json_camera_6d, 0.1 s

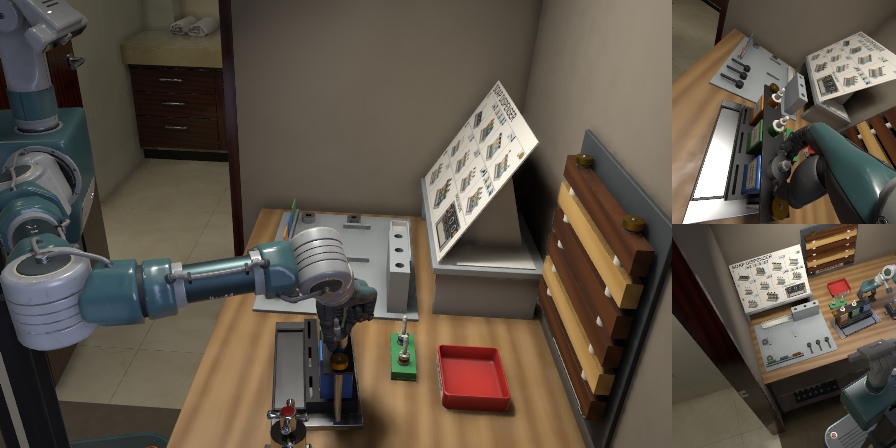R 1 173 954, -3 88 47, 39 -43 82, 28, tips 13 25 124, 24 67 125, 6 67 124, -9 40 61, -21 39 55. Base. Camera 750, 2 -88 -47
{"arm": {"position": [0.001, 0.173, 0.954], "rotation": [-0.920, -0.207, 0.334, 0.392, -0.425, 0.816], "gripper": 0.028, "thumb": [0.013, 0.025, 0.124], "index": [0.024, 0.067, 0.125], "middle": [0.006, 0.067, 0.124], "ring": [-0.009, 0.040, 0.061], "little": [-0.021, 0.039, 0.055]}, "base": [0.000, 0.000, 0.000]}

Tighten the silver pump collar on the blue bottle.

{"arm": {"position": [0.001, 0.173, 0.955], "rotation": [-0.686, -0.362, 0.632, 0.727, -0.306, 0.614], "gripper": 0.013, "thumb": [0.018, 0.046, 0.118], "index": [0.022, 0.054, 0.121], "middle": [0.006, 0.058, 0.121], "ring": [-0.009, 0.040, 0.058], "little": [-0.020, 0.039, 0.054]}, "base": [0.000, 0.000, 0.000]}
